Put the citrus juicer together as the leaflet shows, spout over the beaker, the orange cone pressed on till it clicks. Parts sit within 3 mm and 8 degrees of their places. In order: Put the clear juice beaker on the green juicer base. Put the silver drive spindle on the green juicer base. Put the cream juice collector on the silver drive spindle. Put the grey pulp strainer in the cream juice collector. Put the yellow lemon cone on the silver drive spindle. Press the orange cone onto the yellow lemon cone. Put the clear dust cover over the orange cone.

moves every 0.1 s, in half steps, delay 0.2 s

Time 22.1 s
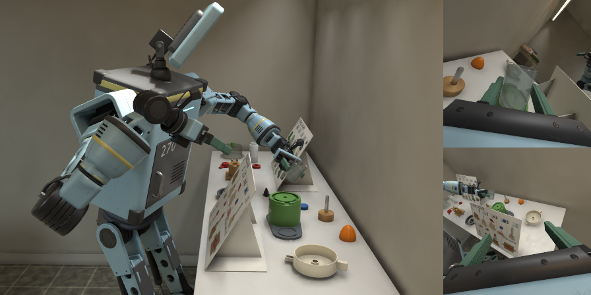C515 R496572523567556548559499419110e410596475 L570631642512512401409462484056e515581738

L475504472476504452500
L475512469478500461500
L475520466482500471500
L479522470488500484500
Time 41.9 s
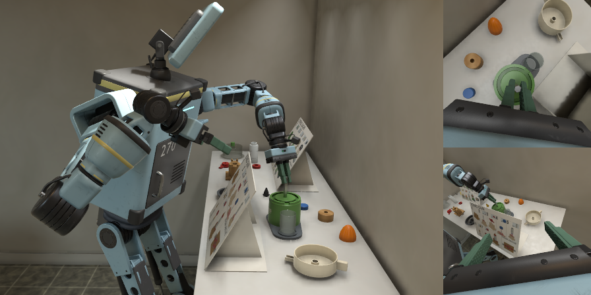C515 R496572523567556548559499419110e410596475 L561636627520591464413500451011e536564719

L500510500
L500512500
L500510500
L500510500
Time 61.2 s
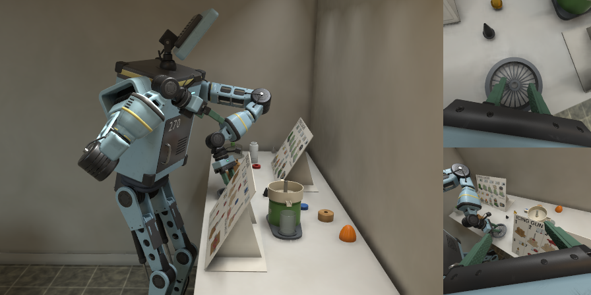C515 R492571614567556549559499420110e406596565 L513665692536590476445499417045e545579748

hold
hold
L503508503
L504516504499500499500
L503526503
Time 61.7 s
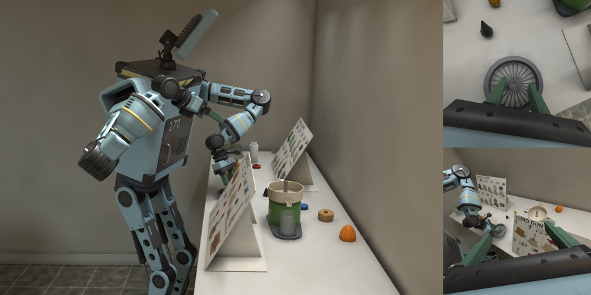C515 R492572614567556549559499420110e406596565 L512666692536590475445499417045e545580749

L501530501
L501526499
L499518499e498508494
L500510500
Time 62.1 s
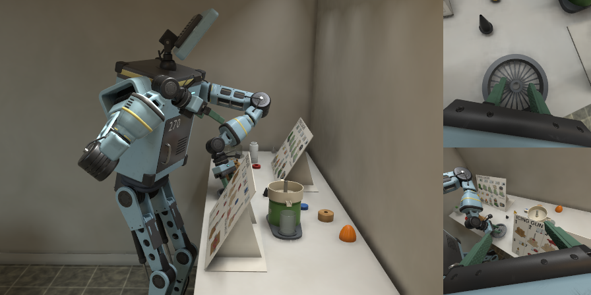C515 R492572614567556549559499420110e406596565 L513672693536590475445499417045e544584749

L500504500
hold
hold
L500500500500500500460
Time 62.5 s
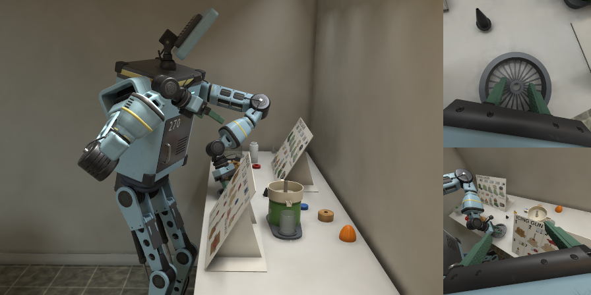C515 R492572614567556549559499420110e406596565 L513674692536590475445499417045e544585749

L500500500500500500460
L500500500500500500462
hold
L500498500
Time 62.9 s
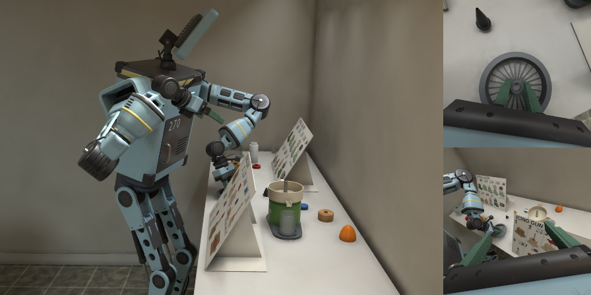C515 R492572614567556549559499420110e406596565 L513674692536590475445499417026e544585749

L500492500
L501482499
L507460499500502500500
L517438495500506500500e511442512
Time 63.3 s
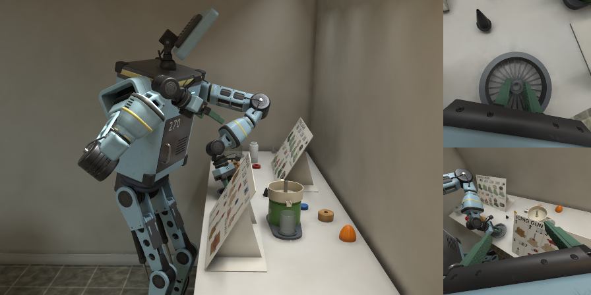C515 R492572614567556549559499420110e406596565 L513672692536590475445499417026e544583749

L536422486500508500500e510418518
L554416479500508500500e507408529
L567420470500508500500e501410531
L574428463500508500500e496420525
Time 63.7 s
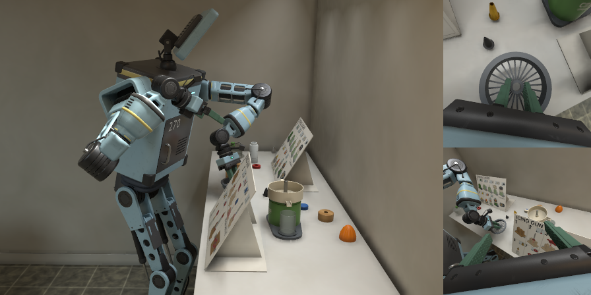C515 R492571614567556549559499420110e406595565 L521656689535589473440499420026e546567753

L576434456500510500500e495432515
L576438451500510500500e493442504
L576442441500508500500e491452490
L570442432500508500500e489460478
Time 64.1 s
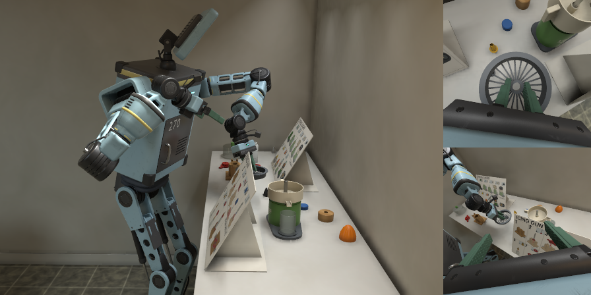C515 R493572614567556549559500420110e406596565 L537641680533590471435499424026e545552757

L562448426500510500500e491474465
L557452420499510499500e491482457
L550454412499508499500e490492447
L545454406499508499500e488498438
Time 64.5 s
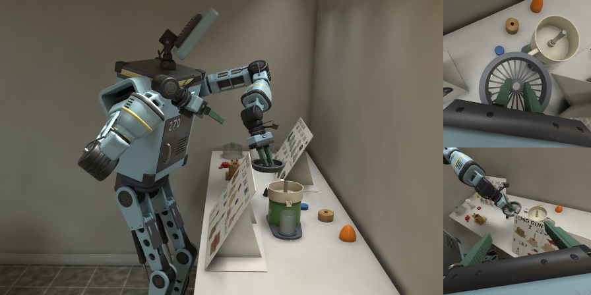C515 R492572614567556549559500420110e406596565 L552630664531590469430500429026e543545749

L534464403500510500500e487510428
L526472397500510500500e483518421
L519484395499510499500e477528414
L511502401499508499500e472538415
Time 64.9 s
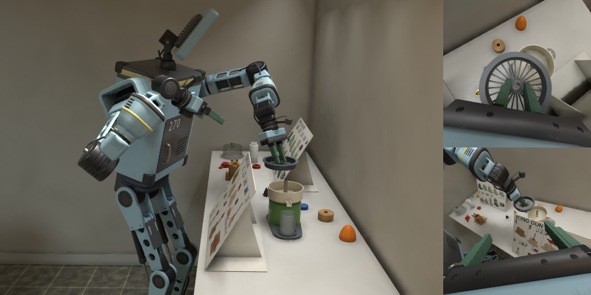C515 R493572614567556549559499420110e406596565 L560622642529590467425500434026e540547734

L505520431499506499500
L502536466499504499500
L502530487
L501520499
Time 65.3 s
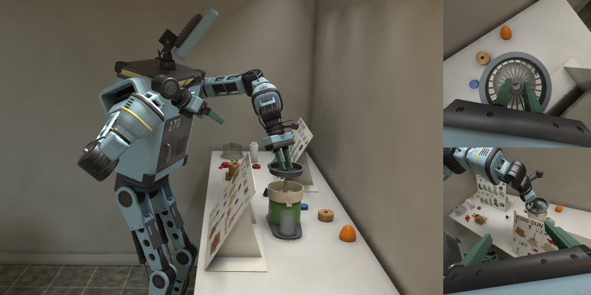C515 R492572614567556549559499420110e406596565 L561625627528590465422500438026e535555720

L500512503
L499506501
hold
L500502500
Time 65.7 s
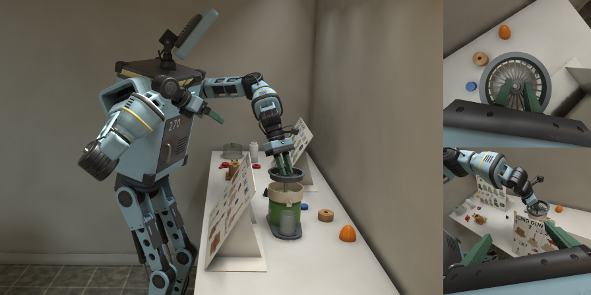C515 R492571614567556549559499420110e406596565 L561628627528589465422500438026e535557719

hold
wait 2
L499502501
L500504503503500500500
L501512501
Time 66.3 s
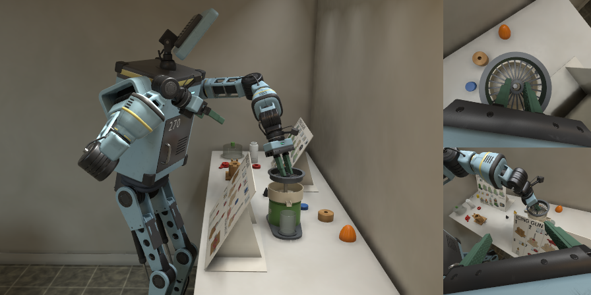C515 R492572614567556549559499420110e406596565 L561628627528589465422500438026e535557719

L500520500
L500528500
L500530500
L500532500
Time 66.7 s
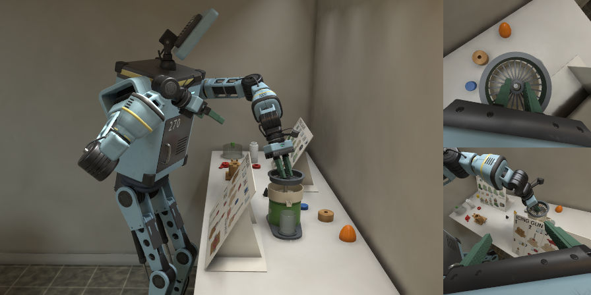C515 R492572614567556549559499420110e406596565 L561632627528590466422501438026e535559718

L500532500
L500528500
L500520500
L499516501
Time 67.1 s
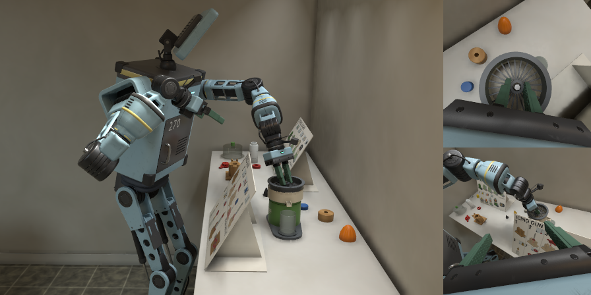C515 R492572614567556549559499420110e406596565 L561639627528590466422501438026e535563717

L500512500
L500506500
hold
L501502501500500500500
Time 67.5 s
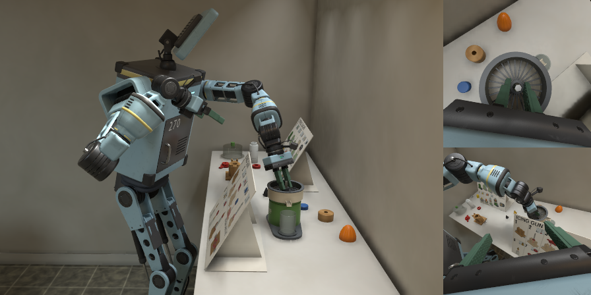C515 R492571614567556549559499420110e406595565 L561642627528590465422500438026e535565717

hold
L501502501500500500534
L500502500
L500498500
L499486499
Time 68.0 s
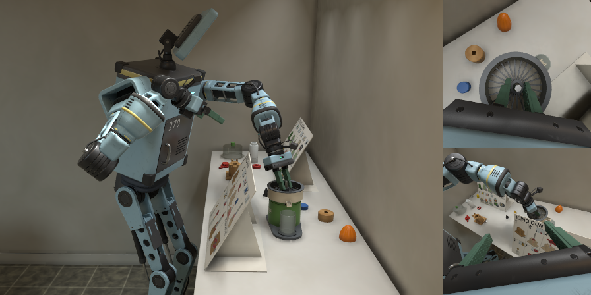C515 R492572614567556549559499420110e406596565 L561642627528590466422500438040e535565717

L500474500
L499458501
L498444507
L501436537500492500500
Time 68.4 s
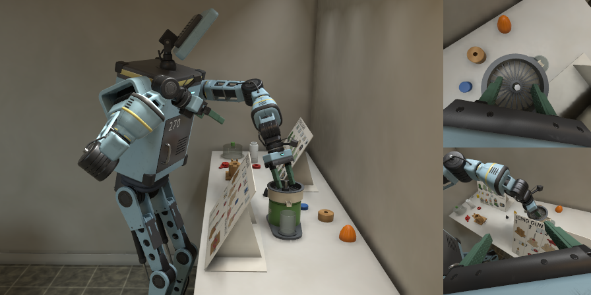C515 R492572614567556549559499420110e406596565 L561636627528590465422500438060e535562718

L500438572500486500500e520430565
L501450603501482501500e522430585
L502466619501480501500e521442599
L504478625501480501500e517454603
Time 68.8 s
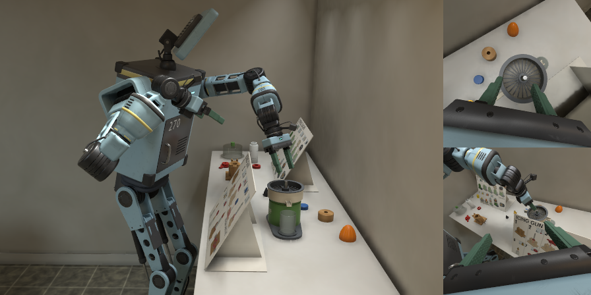C515 R492571614567556549559499420110e406596565 L561623641531590468428500431060e539548731

L504484628501480501500e511462605
L505484629500480500500e504468606
L505490629501480501500e497474607
L508490629501478501500
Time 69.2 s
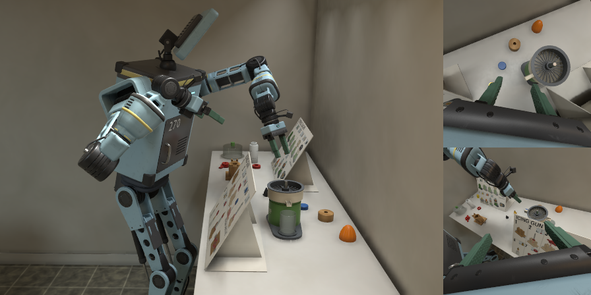C515 R492572614567556549559499420110e406596565 L562619668535589472439500421060e542539755

L507492628501478501500
L508494629503480500500
L511494630503480500500
L510496628501480501500e467532623
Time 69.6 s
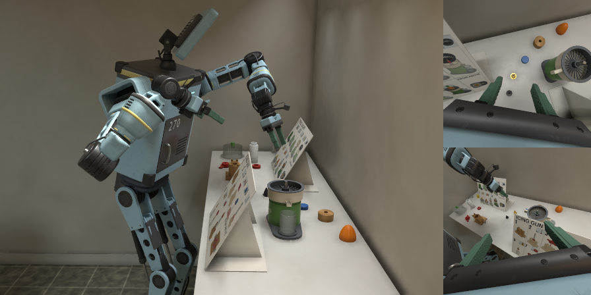C515 R492572614567556549559499420110e406596565 L564616696539590479452500412060e539537779

L511496627500480500500e460550624
L512498628500480500500e449556617
L515496628501480501500e439550608
L515496626501480501500e432554598
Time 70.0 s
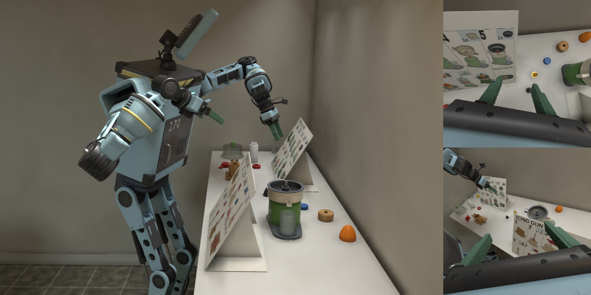C515 R492572614567556549559499420110e406596565 L567615724542590484466500406060e530547806

L515500626500480500500
L517502627501480499500
L518498626501480499500
L518504626501480501500
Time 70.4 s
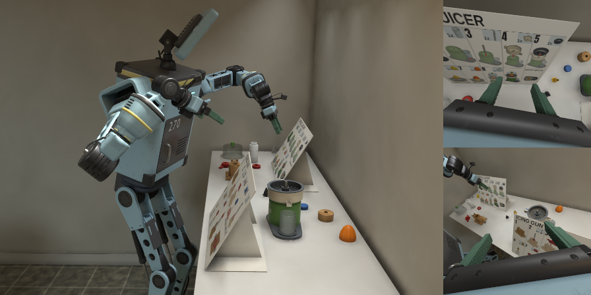C515 R492572614567556549559499420110e406596565 L570615752544590491480500402060e513559827

L520506624501480501500
L521510623500480500500
L521512623500480500500
L524516623501478499500e450536516
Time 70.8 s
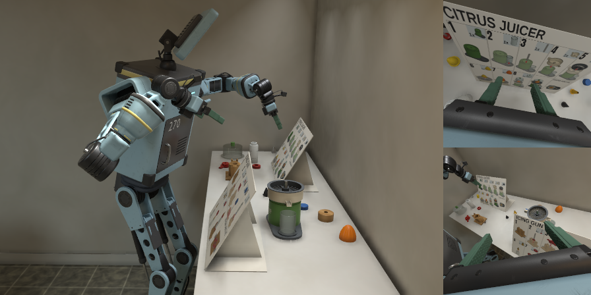C515 R492572614567556549559499420110e406596565 L575616780544590498495500400060e497570837

L526520622501478499500e460532512
L526526619500480500500e467526508
L524534620500480500500
L526540616501480499500
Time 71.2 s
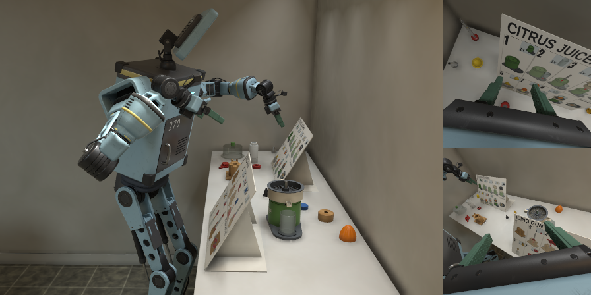C515 R492572614567556549559499420110e406596565 L580620807543590505511500401060e488577840

L525548612501480499500
L524560605501480499500
L526574598501480499500
L524588584501480499500e537472494
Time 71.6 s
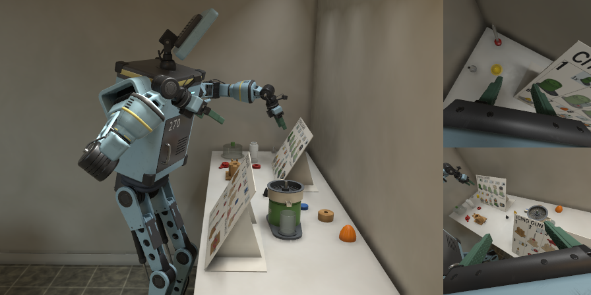C515 R492572614567556549559499420110e406596565 L585631832542590512526500403060e486577840

L517598568500480500500e550468487
L512596543500482500500e555480480
L509586525501484499500
L505562509500490497500
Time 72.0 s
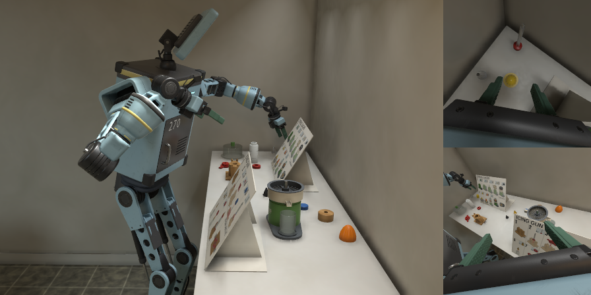C515 R492571614567556549559499420110e406596565 L589651848540590518539501408060e496571837

L501538501500494500500
L500518497
L501508499
L501504499
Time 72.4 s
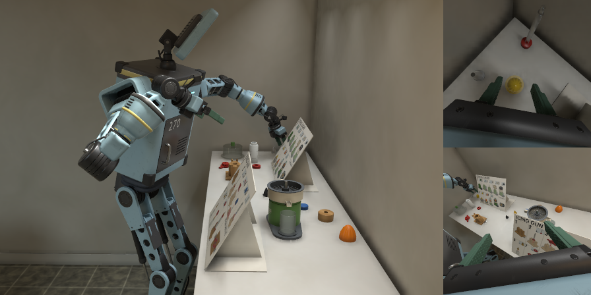C515 R492572614567556549559499420110e406596565 L589661849539590520544501410060e502571834

hold
hold
hold
L499512499
L497526500
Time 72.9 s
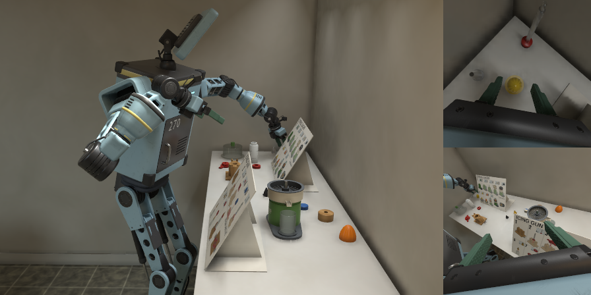C515 R492572614567556549559499420110e406596565 L589661849539590520544501410060e503571834

L499542501501500499500
L501554501e527516482
L500546500
L497528500
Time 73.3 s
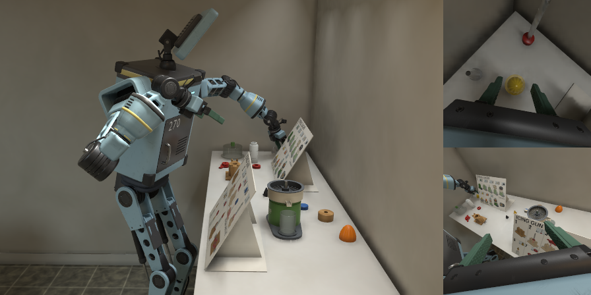C515 R492572614567556549559499420110e406596565 L589668849540589521544501410060e507573831

L500512500499500499500
hold
L500502500
hold
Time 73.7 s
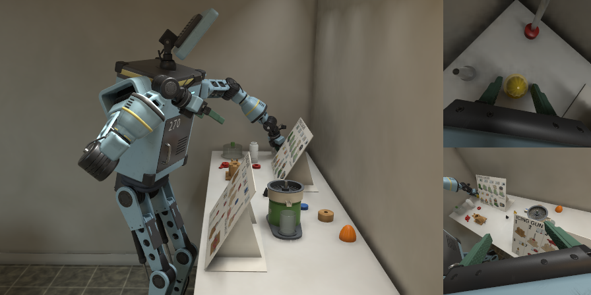C515 R492571614567556549559499420110e406596565 L589674849540589520544500410060e509575830

hold
hold
L500500500500500500460
L500500500500500500460
L500500500500500500460
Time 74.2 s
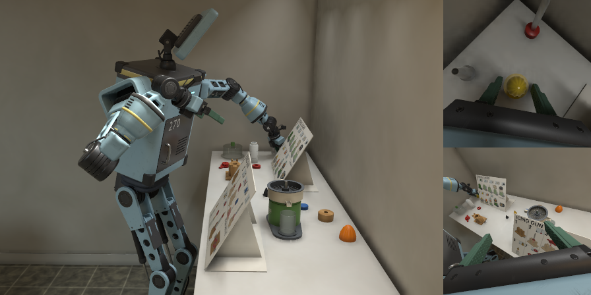C515 R492572614567556549559499420110e406596565 L589674849540589520544500410055e509575830

L500500500500500500460
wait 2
L500494500
L500484500
L499464499500504500500
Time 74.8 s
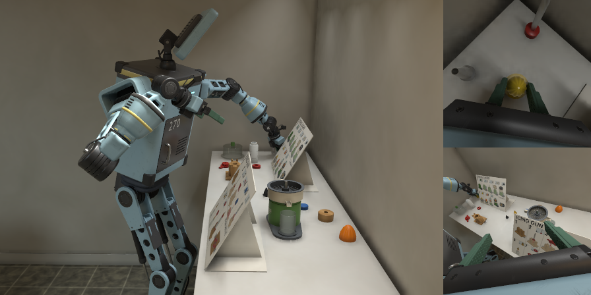C515 R492572614567556549559499420110e406596565 L589674849540589520544500410040e509574830

L496438493500510500500
L492414485500512500500
L486406475499516501500
L478406461499518501500
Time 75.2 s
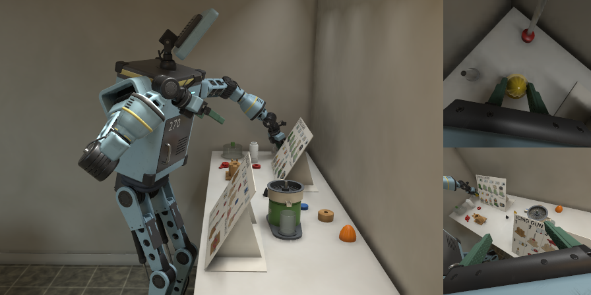C515 R493572614567556549559499420110e406596565 L588664848541589518540501408040e500571835

L473412449500516500500
L468422440500516500500
L464430430499518501500
L462440421499518501500
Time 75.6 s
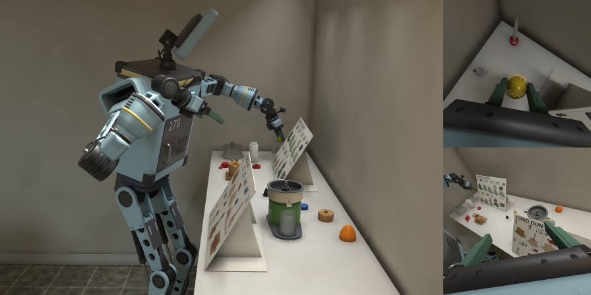C515 R492572614567556549559499420110e406596565 L584643839543589513529501404040e486570841

L461448414499518501500
L461456409499518501500
L463462404499516501500
L466468402499516501500e500504500
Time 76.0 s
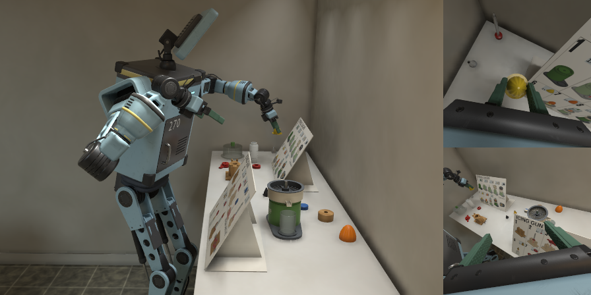C515 R492572614567556549559499420110e406596565 L575630822544589507515500401040e478569842

L467474400499518501500e513504496
L470478398499518501500e524500494
L473478395500516500500e536498492
L476482395500516500500e547500487
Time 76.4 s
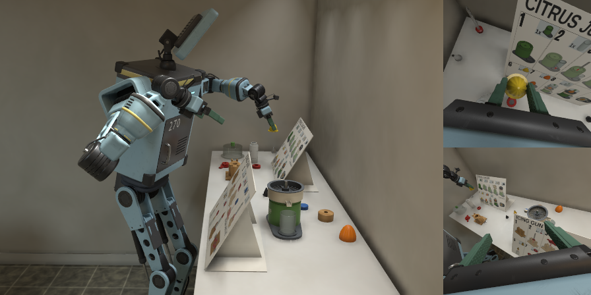C515 R492571614567556549559499420110e406595566 L568623800545589501503500400040e480569842

L481482394499518501500
L485484396499518501500
L488486396500518500500
L490490396500516500500
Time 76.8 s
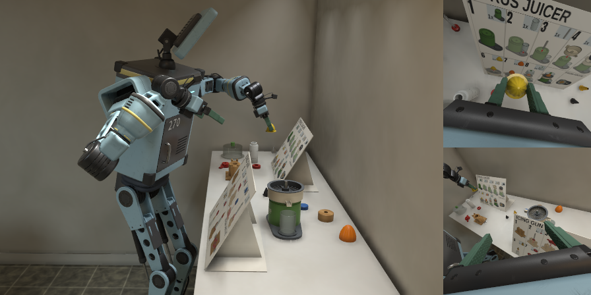C515 R492572614567556549559499420110e406596566 L563619777544590495490500400040e492568839

L493496399500516500500
L498506419500512500500
L500512449499508501500
L500512476499506501500
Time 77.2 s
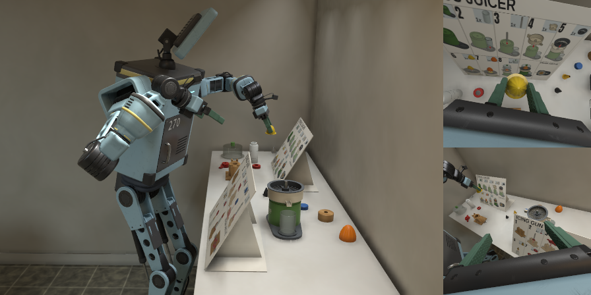C515 R492572614567556549559499420110e406595566 L561617755544589490478500402040e509566830

L499508490
L500506497
hold
hold
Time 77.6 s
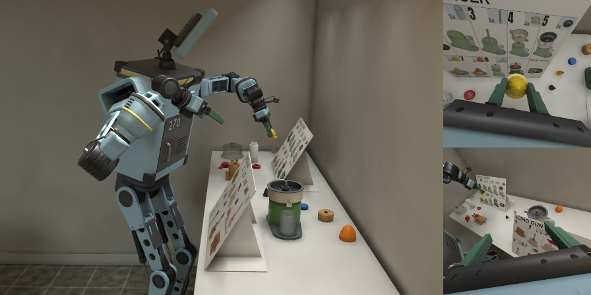C515 R492571614567556549559499420110e406595566 L561619749543590488475499403040e512566828

hold
B501499500
B503496499
B505491498
B508487498
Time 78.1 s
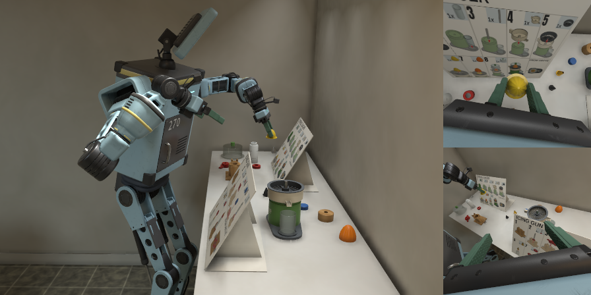C515 R492571614567556549559499420110e406596565 L561620749543590488475499403040e512566827

B511483497
B514479496
B516475496
B518471496
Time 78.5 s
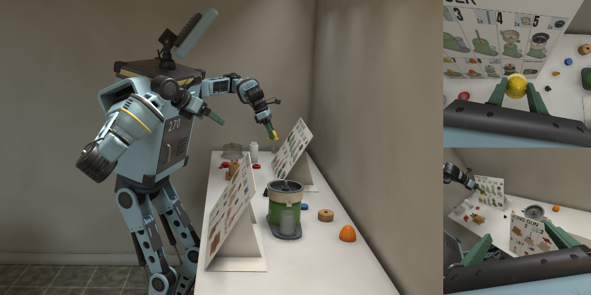C515 R493571606567556548559499419110e406595557 L563620741543590488474499403040e514566818

B520469495
B521467494
L500500500 B522465494
B523463494
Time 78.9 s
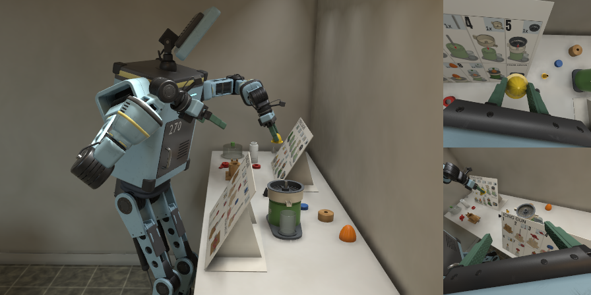C515 R494572590568556547558499418110e407595542 L566620724543590487473499404040e519566801

B524463494
B524463493
B523463493
B523464494
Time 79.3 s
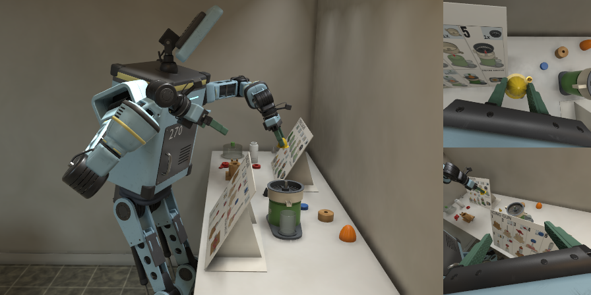C515 R496572570569556546556499417110e407595523 L570620702542590487471499404040e524566781

B522466494
B521468494
B519470495
B517473496
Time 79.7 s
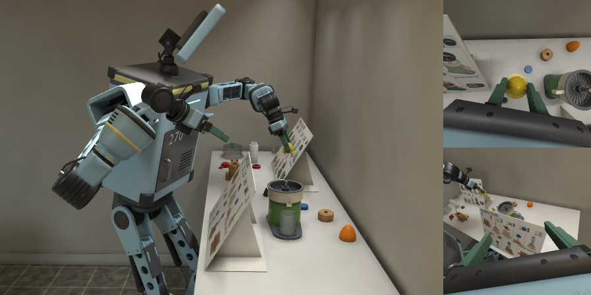C515 R496572550570556545554499416110e407595506 L573620681542590486469499405040e529566761

B515476496
B513480496
B510484497
B507489498
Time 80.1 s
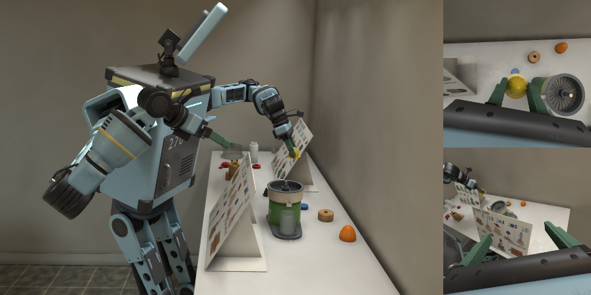C515 R497572536570556544553499415110e407595493 L575620666542590485468499405040e532566747

B505493499
hold
hold
hold
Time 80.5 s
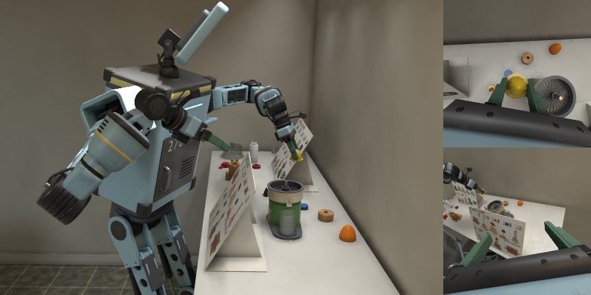C515 R497572530570556543553499415110e407596489 L576620660542590485467500406040e533566743

hold
hold
hold
L496500490500502500500
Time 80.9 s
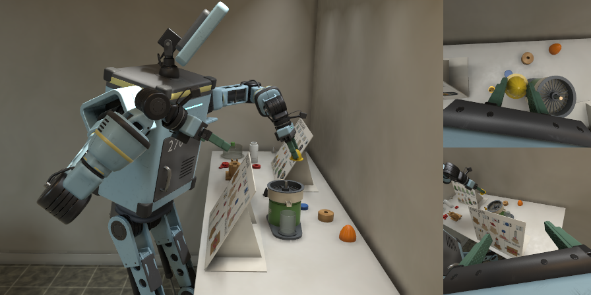C515 R497571531570556543553499415110e407596490 L576620660542590485467499406040e533566743

L490500477500504500500
L477500451500506500500
L467500427500510500500
L461502411500512500500
